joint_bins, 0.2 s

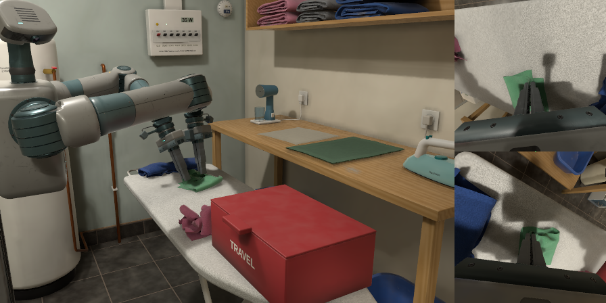R joints 99 -8 -108 69 -80 93 58, 615 79 911, 0 -30 -95, 27 -92 29, 3. L joints 100 35 -110 126 -107 53 -70, 536 47 908, 23 -36 -90, -18 90 -41, 4. Torso joints 666. Base. Camera 38 -1261 1369, 44 86 -25, 89 -46 -2

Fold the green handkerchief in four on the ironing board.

128 128 128 127 128 128 127 25 128 128 128 127 129 128 127 38 128 128 128 128
